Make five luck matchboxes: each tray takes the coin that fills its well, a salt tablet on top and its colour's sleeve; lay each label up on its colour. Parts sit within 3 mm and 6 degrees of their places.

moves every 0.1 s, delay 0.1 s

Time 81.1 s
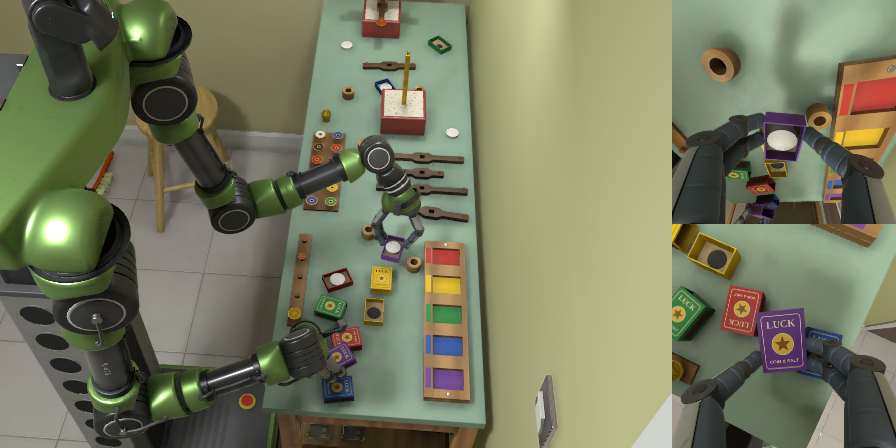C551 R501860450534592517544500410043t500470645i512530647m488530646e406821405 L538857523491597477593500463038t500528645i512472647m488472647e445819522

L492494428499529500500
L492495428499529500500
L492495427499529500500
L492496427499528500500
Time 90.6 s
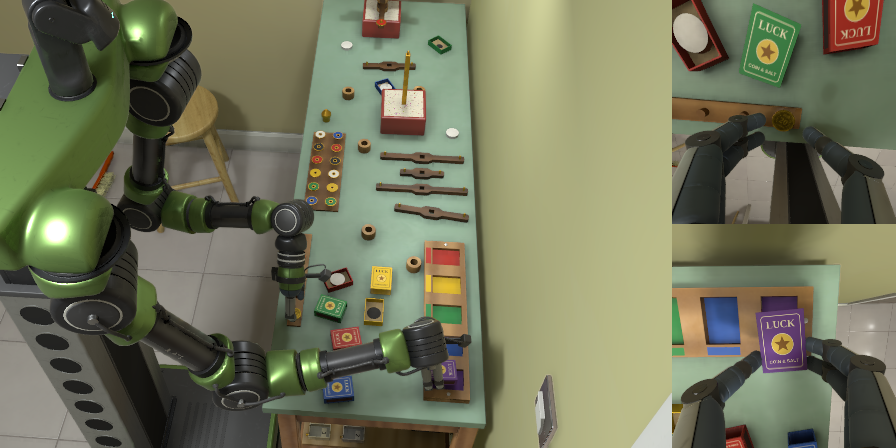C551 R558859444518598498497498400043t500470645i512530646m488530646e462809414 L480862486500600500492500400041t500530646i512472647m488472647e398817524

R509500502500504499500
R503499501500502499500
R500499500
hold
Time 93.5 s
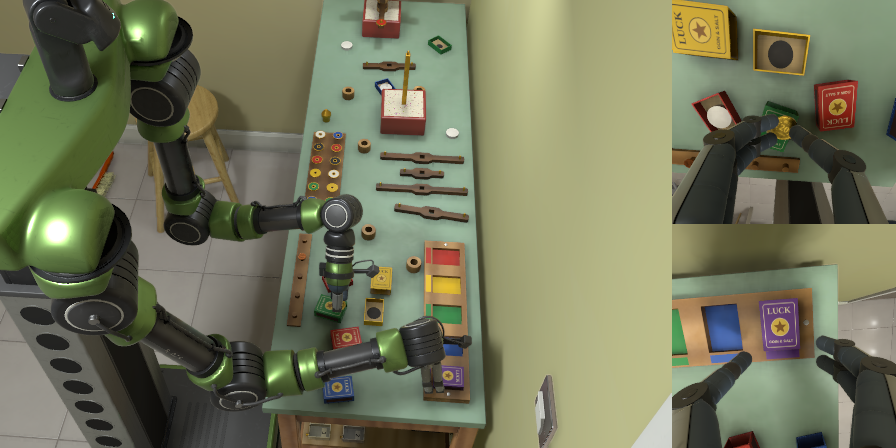C551 R552858443520598498495499400071t500455646i512543647m488543646e453814413 L511859487499600500492500400012t500515646i512486647m488486647e432821516

R419496491500493502500 L543509503
R418500490500493502500 L525507501
R418503491500493502500 L513504500
R420507491501493502500
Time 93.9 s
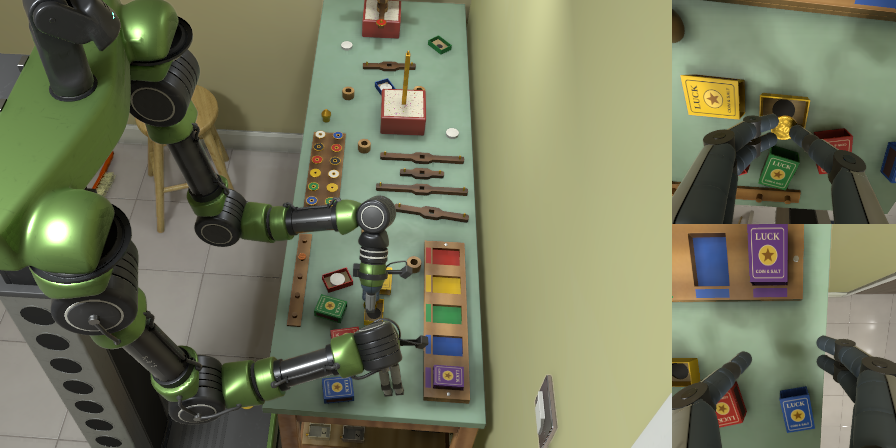C551 R528856441519598500503499400071t500455646i512544647m488544646e431820410 L525862488499600501492500400012t500515646i512486647m488486647e442819515

R425511492501493502500
R439514493500494501500
R454514495500496501500
R473510497
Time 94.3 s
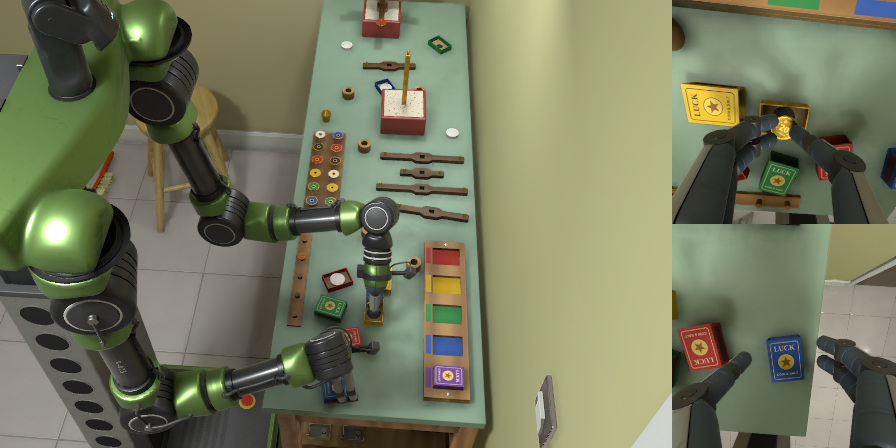C551 R505860438518598502510500400071t500455646i512544647m488544646e412821406 L526862488500600501492501400012t500515646i512486647m488486647e442819515

R486506499
hold
hold
hold
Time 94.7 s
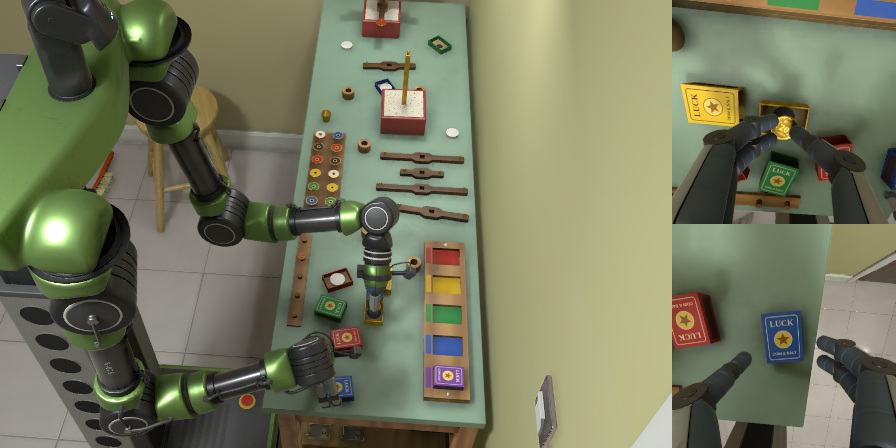C551 R501862438517598502511500401071t500455646i512544647m488544646e409821406 L526862488500600501492501400012t500515646i512486647m488486647e442819515

hold
R499509500t500505500i500495500m500495500 L498506501
R499517499 L498513501
R499520499i500495500m500495500 L499516501
R499516500t500505500i500495500m500495500 L499514501
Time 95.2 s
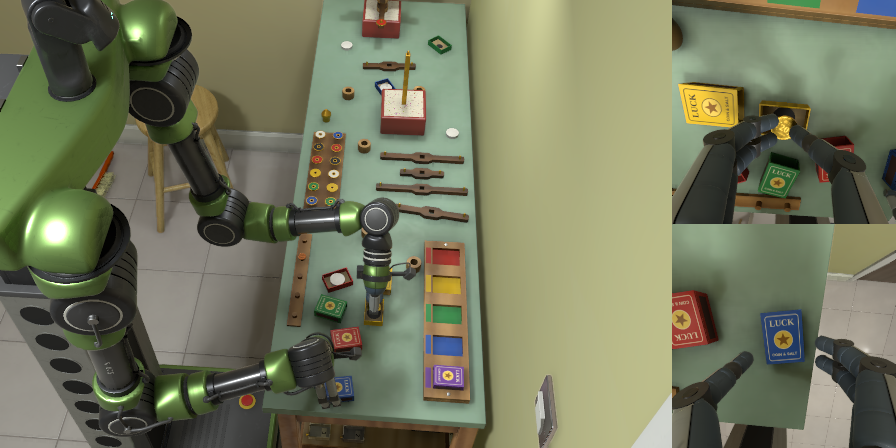C551 R501865438517599502511500401064t500459646i512540647m488540646e408821406 L525864488500600501492501400012t500515646i512486647m488486647e442819515

R499510500t500505500i500495500m500495500
Rt500505500i500495500m500495500 L499504500
Rt500505500i500495500m500495500
Rt500505500i500495500m500495500
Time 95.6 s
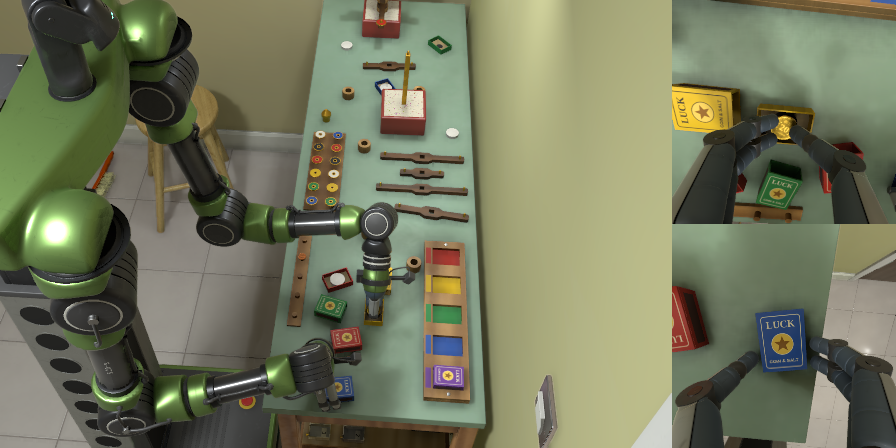C551 R501868438517599502511500401054t500464646i512535647m488535646e408821406 L525867488500600501492501400012t500515646i512486647m488486647e441819515

Rt500505500i500495500m500495500
Rt500505500i500495500m500495500
Rt500501500i500495500m500495500
Rt500503499i500498499m500499500
R499496500t500507498i500496499m500496499
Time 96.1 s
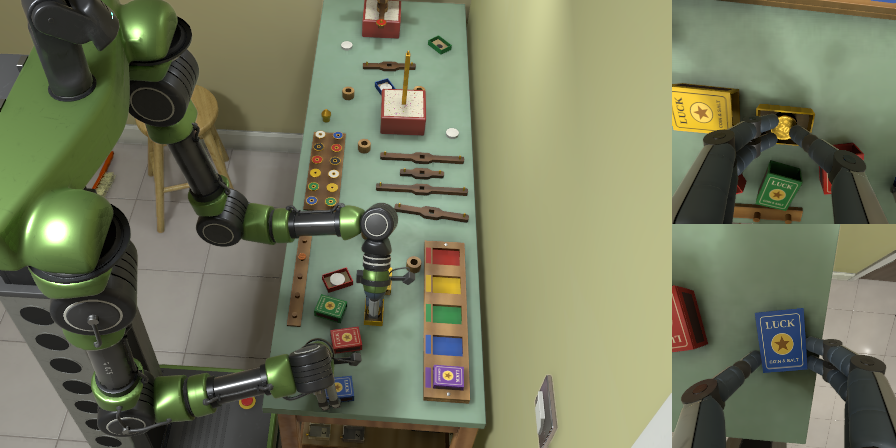C551 R501869438517599502511500401046t500468646i512530647m488530647e408821406 L525867488500600501492501400012t500515646i512486647m488486647e441819515

R499475500t500512497i500494498m500494499 Lt500493496i500506497m500506497
R499455500i500493499 L499499500499498500500t500499498i500501499m500501499
R499456500i500492499m500492499 Lt500503500i500497500m500497500
R499471500i500491498m500492498 L499496500t500504500
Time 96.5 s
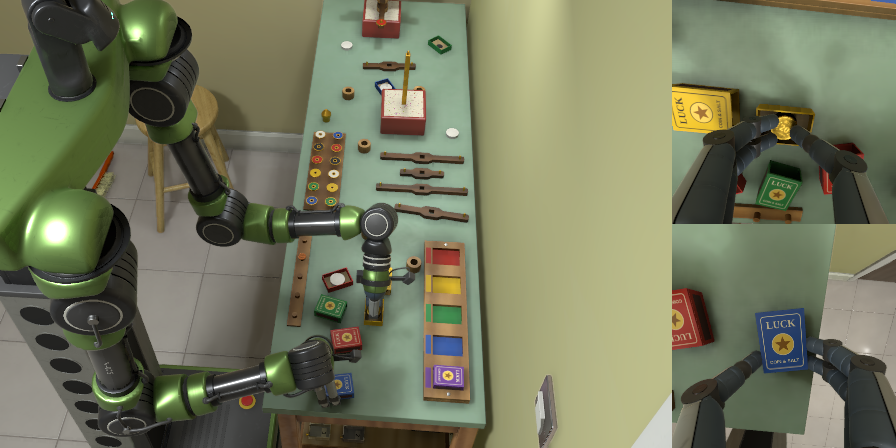C551 R501861438517598502511500401044t500470645i512531647m488531647e409821406 L525867488500600500493500400012t500515645i512486646m488486647e441819515

R499487500 L499477500500501500500i500496500m500496500
L500459500t500502500i500498500m500498500
L500459500500502500500
L499473501
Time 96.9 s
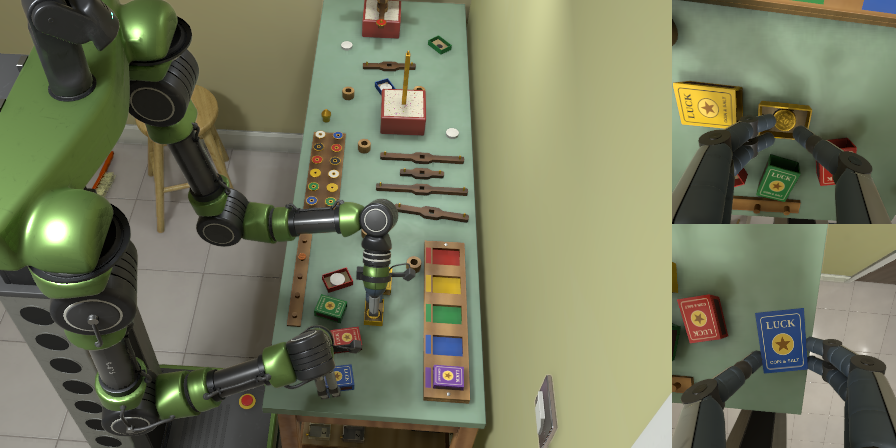C551 R500856438517599502511500401043t500470645i512530646m488530646e410821406 L526860488500600500493500400019t500519645i512482647m488482647e443819515

hold
hold
hold
hold
